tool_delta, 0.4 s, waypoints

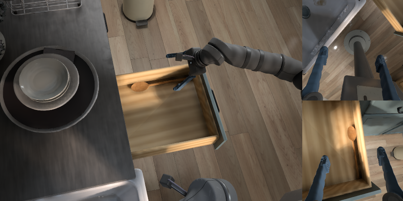R 177 1126 627, -47 87 14, -22 -27 94, 124. L 165 881 69, 0 100 0, 69 0 72, 124. Camera 2071, 7 91 40, 100 -7 0

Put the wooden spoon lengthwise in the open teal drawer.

done
